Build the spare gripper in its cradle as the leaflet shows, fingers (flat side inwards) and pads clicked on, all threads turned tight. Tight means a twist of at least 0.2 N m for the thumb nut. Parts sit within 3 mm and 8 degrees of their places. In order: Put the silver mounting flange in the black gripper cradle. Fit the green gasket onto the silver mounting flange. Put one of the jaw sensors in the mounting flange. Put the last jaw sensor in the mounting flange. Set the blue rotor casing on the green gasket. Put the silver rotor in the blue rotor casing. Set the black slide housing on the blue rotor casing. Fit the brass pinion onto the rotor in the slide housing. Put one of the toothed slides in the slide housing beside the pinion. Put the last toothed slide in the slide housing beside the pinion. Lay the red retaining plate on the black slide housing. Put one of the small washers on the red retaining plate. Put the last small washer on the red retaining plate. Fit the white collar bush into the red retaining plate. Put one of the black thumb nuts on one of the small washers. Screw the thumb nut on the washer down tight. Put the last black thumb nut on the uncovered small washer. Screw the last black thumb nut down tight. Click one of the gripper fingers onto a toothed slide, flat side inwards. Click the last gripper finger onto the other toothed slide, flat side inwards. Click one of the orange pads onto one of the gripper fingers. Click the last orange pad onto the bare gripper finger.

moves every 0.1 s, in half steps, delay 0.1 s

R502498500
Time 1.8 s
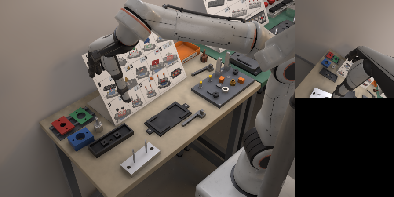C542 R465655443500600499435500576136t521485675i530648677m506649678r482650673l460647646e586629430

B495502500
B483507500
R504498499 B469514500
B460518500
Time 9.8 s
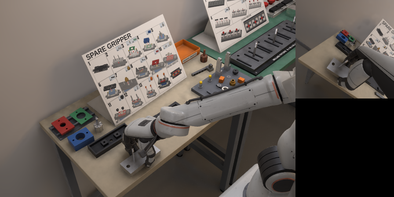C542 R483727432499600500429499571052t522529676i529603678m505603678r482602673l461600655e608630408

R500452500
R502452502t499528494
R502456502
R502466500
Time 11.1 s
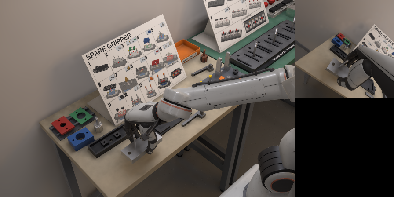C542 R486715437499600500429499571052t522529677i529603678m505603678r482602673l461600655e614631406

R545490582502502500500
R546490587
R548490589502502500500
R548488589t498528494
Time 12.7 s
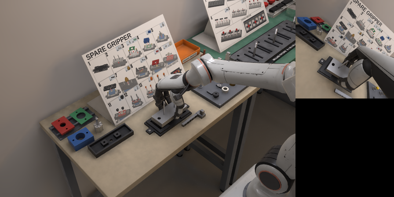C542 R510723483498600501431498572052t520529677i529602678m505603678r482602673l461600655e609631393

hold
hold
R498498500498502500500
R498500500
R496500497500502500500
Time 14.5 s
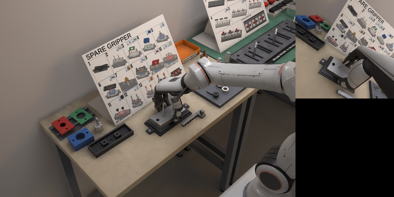C542 R509726483498600500433499574052t520529677i529602678m505603678r482603673l461600655e608631395

hold
hold
R500498500
hold
hold
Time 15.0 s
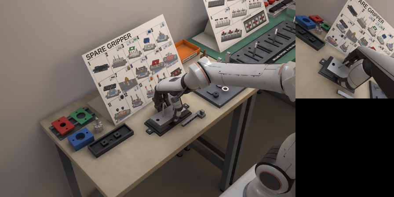C542 R509726483498600499433499574052t521529677i529602678m505603678r482603673l461600655e608631395

hold
R502500500
R502502500
R502504500
R502506500
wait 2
R502502500
R502498500
R502492500
R502486500
R502484498
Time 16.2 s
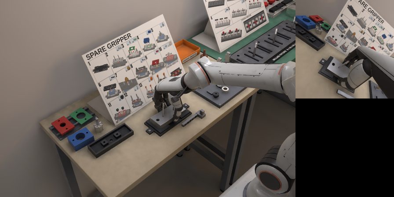C542 R509725483498600499433499574052t521529677i529602678m505603678r482603673l461600655e608631395

R502488498
R502492498
hold
hold
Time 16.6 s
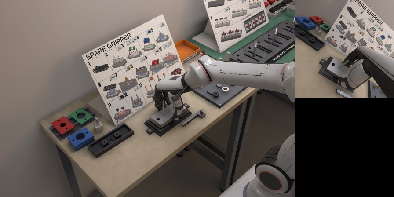C542 R509724482498600500433499574052t521529677i529602678m505603678r482602673l461600655e609631394

R500496500
hold
R500498500500498500500
R500502500
R500502500500498502500
R500502500
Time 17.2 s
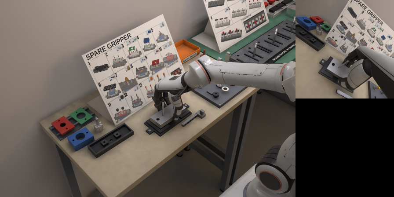C542 R509724482498600500432499573052t521529677i529602678m505603678r482602673l461600655e609631394

R502502500
R502502500
R502502500
R500504500
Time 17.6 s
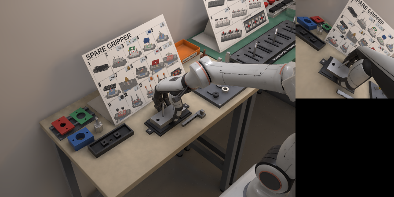C542 R509725482497600499432498573052t521529677i529602678m505603678r482603673l461600655e608631394

R500504498
R500496500
hold
R502498500
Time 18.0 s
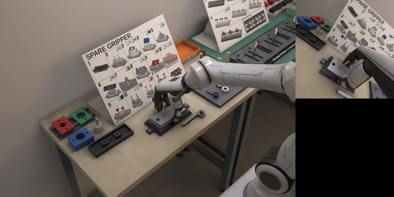C542 R509725482497600499432499573052t521529677i529602678m505603678r482603673l461600655e608631395

hold
hold
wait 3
R502498500502502500500
R504498501t502528494
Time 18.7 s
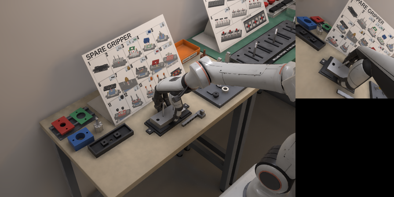C542 R509725482497600499432499573052t521529677i529602678m505603678r482603673l461600655e608631395

hold
R504498503502500498500
R502500500503500496500
R500500498503500496500
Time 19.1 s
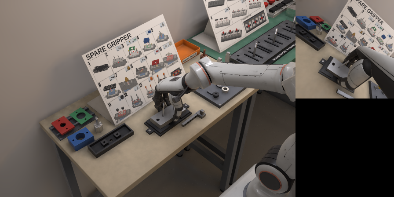C542 R509725483497600500432498573052t521529677i529602678m505603678r482602673l461600655e609631394

R498500498505500497500
R498500498505500497500
R500500498503500496500
R500500500
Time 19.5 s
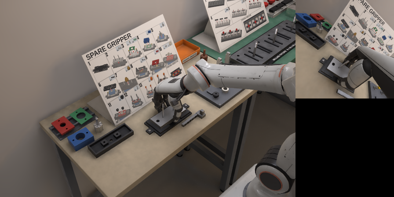C542 R509726482500600503432498573052t521529677i529602678m505603678r482602673l461600655e609631395

R500500500
hold
R502498500
hold
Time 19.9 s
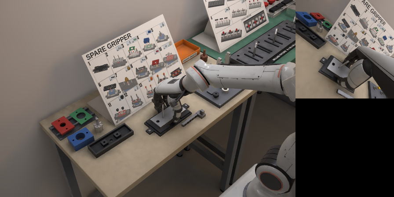C542 R509727482501600503432498573052t521529677i529602678m505603678r482602673l461600655e609631396

hold
R502502500t500519496i500489497m500494498r500497499
Rt500506499i500497499m500498499r500499500
Rt500499500i500501500m500501500r500501500l500501500
Rt500499500i500501500m500501500r500502500l500502500
Rt500498500i500502500m500502500r500502500l500503500
Rt500498500i500502500m500503500r500503500l500503500
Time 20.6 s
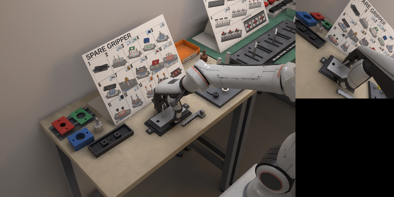C542 R509727483501600503432498573056t522527677i529604678m505604678r482604673l461602655e608631396

Rt500494500i500506500m500507500r500506500l500508500
Rt500494500m500505500r500506500l500511500
R500498500t500496500
Rt500500499
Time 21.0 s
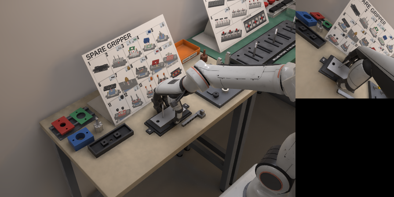C542 R509727483501600503432498573066t521522677i529609678m505610678r482609673l461610655e608631396

Rt500502500
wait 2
R502496500
R502490500
R500476500
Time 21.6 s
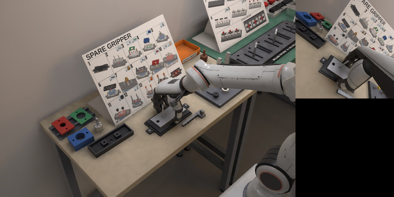C542 R509726483501600503432498573066t522523677i529610678m505610678r482611673l461614655e609631396

R500464500
R500448500
R502440498
R502438500
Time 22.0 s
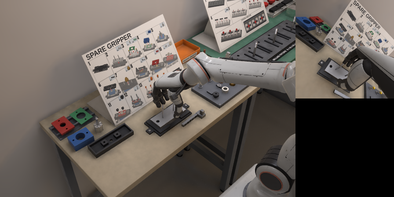C542 R509720482501600504432498573066t522523677i529610678m505610678r482611673l461614655e610631394

R502444500
R500454500
R500464500
R500480500
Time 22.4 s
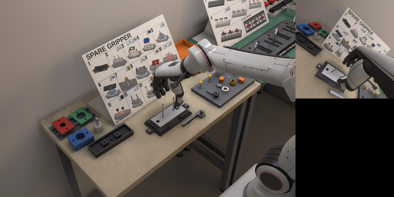C542 R509706482501600504432498573066t522523677i529610678m505610678r482611673l461614655e612632392

hold
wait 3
Rt500498500i500502501m500498499
Rt499490501i498512502m501483493r501490497l501497500
Rt500477501i496523501m502459467r502462478l504474495
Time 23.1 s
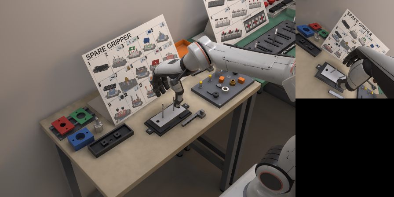C542 R509705482501600503432498573067t521522677i529612679m505609677r482611673l461614655e612632392

Rt500470500i493532498m502459446r503449450l509446471
Rt501477499i494522498m501473442r503461432l508448445
Rt500483497i497513497m501491463r501484447l504470442
Ri498505498m501497489r501498474
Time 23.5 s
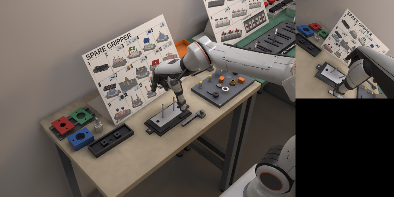C542 R509705482501600504432498573092t521491677i523645678m508563616r485556610l469555613e612632392

Ri499503499m501499494l500501483
Rt500501500i499499500r501501497l501501494
R495498497500500498500t500507501i499495501l501501496
R482496490503500496500t500512501i500490501m500500499
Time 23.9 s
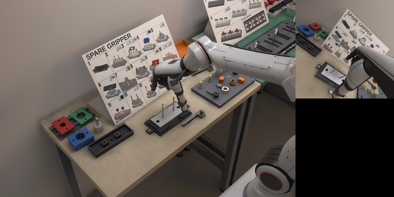C542 R509705482501600504432498573097t521486676i522646677m509562606r486557595l470555586e612632392

R463496478505500497500t500515501i500487501
R449494469505500495500t500513500i500487500l500500499
R434492462508498491500t500512500i500488500
R417490455510498490500t500503500i500497500m500500499r499500499
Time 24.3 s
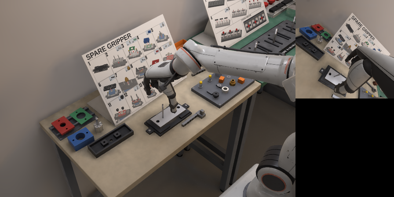C542 R501704477505600507432498573071t521503677i521630678m509562606r486557594l470555585e611631397

R408490449510498490500t500513500i500487500m500500496r499500497l500501497
R404488448510498490500t500501500i500499500m499500500r499500500l501500500
R400490458511496488500t500510500i500489500m500500499r500500499l500500499
R400492470511496488500t500497500i500503500m500500502r500500502l500500502
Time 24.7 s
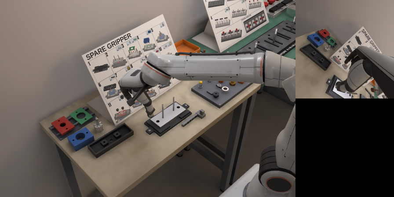C542 R483702468513598515431498573057t521512677i521620678m509562603r486557592l470556583e599629407

R397494484511498488500l500500501
R396494498513498488500r500500501
R397496514513496488500
R400498529513496488500
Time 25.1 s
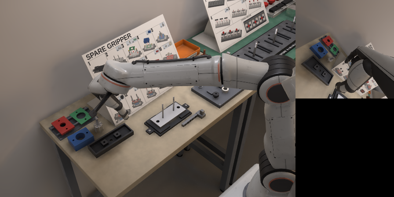C542 R458700465524594525430499571061t521510677i521623678m509562605r486557594l469555585e574631412

R406498543512498490500
R410498552512498492500
R418500555512496492500
R424502552512496492500
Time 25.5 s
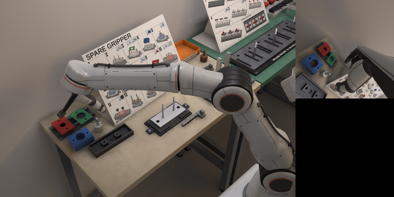C542 R440699473531590532429500571061t521510677i521623678m509562605r486557594l469555585e548641416

R431512548510498492500
R443538540509498494500
R459562531507498497500
R482568519
